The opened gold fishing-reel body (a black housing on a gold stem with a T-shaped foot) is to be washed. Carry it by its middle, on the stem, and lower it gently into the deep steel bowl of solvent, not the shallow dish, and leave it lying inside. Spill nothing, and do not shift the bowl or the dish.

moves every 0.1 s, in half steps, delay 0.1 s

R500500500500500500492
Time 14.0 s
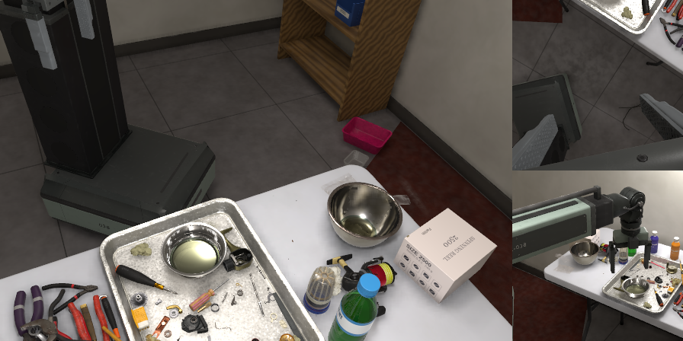C544 R415615443500600500469500405110e411548467

R515500493498504501500
R538500481498510504478
R563500468497516507500
R580500458495522510466
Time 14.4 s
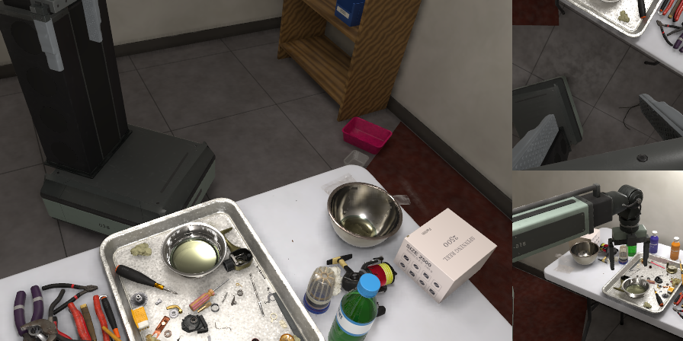C544 R423615439497600499462498408088e419548464

R589498454492524510500
R592496455494524509486
R592496455493524507500
R591496453491524508486
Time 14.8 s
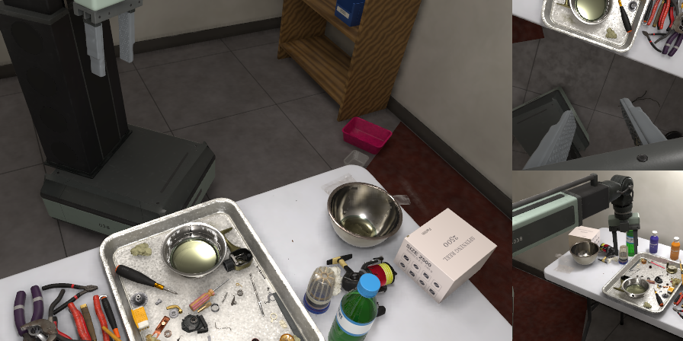C544 R440615430490599495448491415060e436548457

R590496456491524508500
R590496456490524506486
R589494454490524506500
R591494453490524506491
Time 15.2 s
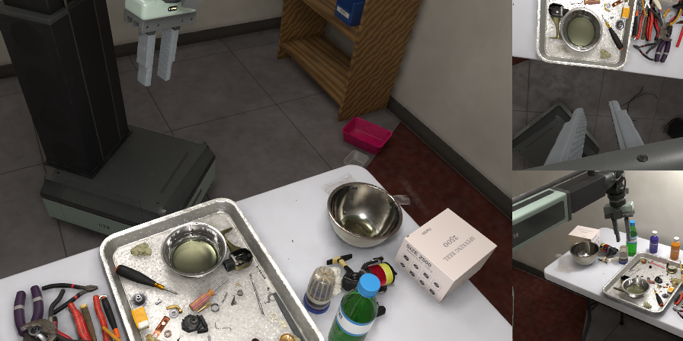C544 R463614418481598491432480429032e464548446

R592494455488524507500
R590492456488522507500
R590492456487522506500
R590492456487524506500
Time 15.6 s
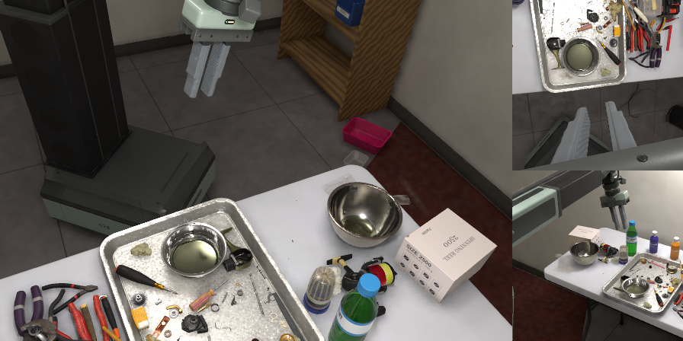C544 R481612409474596487423471443023e482548439

R581492460489520505500
R564494467490516504500
R541496479494510501500
R516498492
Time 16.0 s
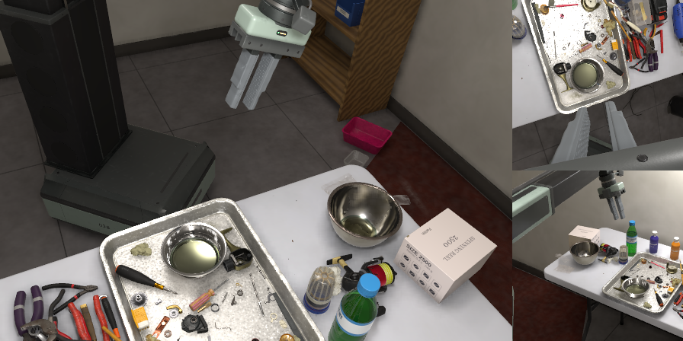C544 R497611401468593484417464457023e502548432

hold
hold
R498500501500500500500
R500502500
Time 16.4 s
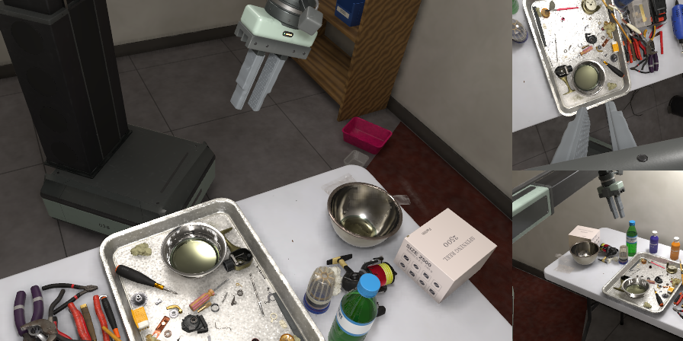C544 R498611400468593484417464458023e505548431

R500508500
R500516500e500516500
R500524500e498524501
R500530500e500532500
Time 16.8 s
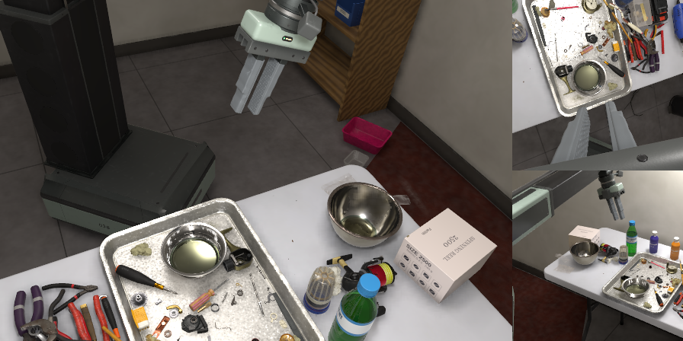C544 R498613400468593484417464458023e505550431

R500538500e497536499
R500546500e497542499
R500552500e494542499
R500556500e492544498
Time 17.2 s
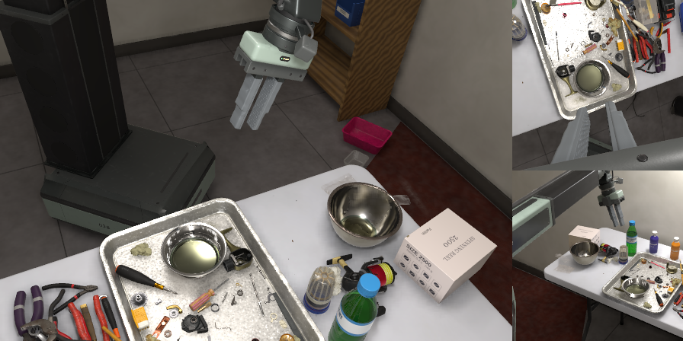C544 R498623400468594484416465458023e504561431

R497554499e494542499
R500554500e497544499
R500552500e500542500
R500554500e497542499
